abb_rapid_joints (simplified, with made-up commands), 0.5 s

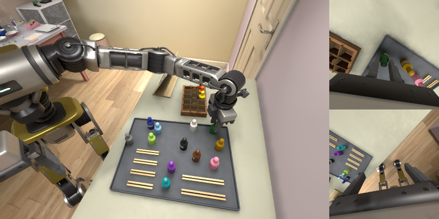R joints 115 11 -90 86 114 -96 76, 403 16 267, 0 0 -100, 0 -100 0, 110. L joints 58 63 -44 61 -111 98 54, 462 543 64, -1 0 -100, 89 -46 -1, 26. Torso joints 376. Base. Camera 623 184 560, -54 38 -75, 62 79 -4
T_ROB_R: MoveAbsJ [115.1,10.6,-89.8,85.6,114.4,-96.5,76.4], v10, fine, tool0;
T_ROB_R: g_MoveTo 110.0;
T_ROB_L: MoveAbsJ [57.6,62.8,-43.6,61.3,-111.0,97.9,53.6], v10, fine, tool0;
T_ROB_L: g_MoveTo 26.3;
Set_torso [375.7];
Set_base [0.0,0.0,0.0];

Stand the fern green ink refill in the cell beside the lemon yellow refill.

T_ROB_L: MoveAbsJ [57.2,63.0,-43.3,61.6,-110.6,97.5,53.6], v10, fine, tool0;
T_ROB_L: g_MoveTo 0.3;
Set_base [0.1,0.0,0.0];
